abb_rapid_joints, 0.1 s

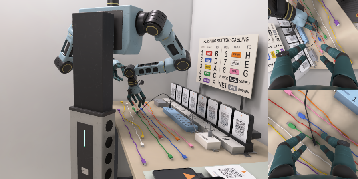R joints 50 22 -112 117 22 -90 -149, 265 -45 65, 33 -7 -94, -20 -98 0, 39, tips 19 -28 131, 19 27 131, -19 28 131, -19 -27 131. L joints -11 32 -5 128 72 -88 -59, 332 117 215, 0 -71 -71, 0 71 -71, 39, tips 19 27 131, 19 -28 131, -19 -28 131, -19 28 131. Torso joints 840. Base. Camera -944 -726 407, 85 50 -18, 51 -86 3
T_ROB_R: MoveAbsJ [49.9,22.4,-112.2,117.4,21.6,-89.6,-148.8], vmax, fine, tool0;
T_ROB_R: g_MoveTo 38.8;
T_ROB_R: Set_thumb [18.5,-27.6,131.4];
T_ROB_R: Set_index [18.6,27.4,131.0];
T_ROB_R: Set_middle [-18.6,27.6,130.8];
T_ROB_R: Set_ring [-18.6,-27.0,130.8];
T_ROB_L: MoveAbsJ [-10.5,32.0,-5.3,127.9,72.4,-87.7,-59.5], vmax, fine, tool0;
T_ROB_L: g_MoveTo 38.7;
T_ROB_L: Set_thumb [18.8,27.1,130.8];
T_ROB_L: Set_index [18.6,-27.8,131.2];
T_ROB_L: Set_middle [-18.6,-28.0,130.9];
T_ROB_L: Set_ring [-18.6,27.8,130.7];
Set_torso [840.0];
Set_base [0.0,0.0,0.0];

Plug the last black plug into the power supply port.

T_ROB_R: MoveAbsJ [46.3,20.3,-108.2,115.0,23.0,-95.4,-139.5], vmax, fine, tool0;
T_ROB_R: g_MoveTo 38.9;
T_ROB_R: Set_thumb [18.5,-27.1,131.4];
T_ROB_R: Set_index [18.6,27.8,130.9];
T_ROB_R: Set_middle [-18.6,27.8,130.8];
T_ROB_R: Set_ring [-18.6,-27.2,130.9];
T_ROB_L: MoveAbsJ [-10.6,31.9,-5.2,127.7,72.6,-87.6,-59.6], vmax, fine, tool0;
T_ROB_L: g_MoveTo 38.4;
T_ROB_L: Set_index [18.6,-27.9,131.2];
Set_base [0.1,0.1,0.0];
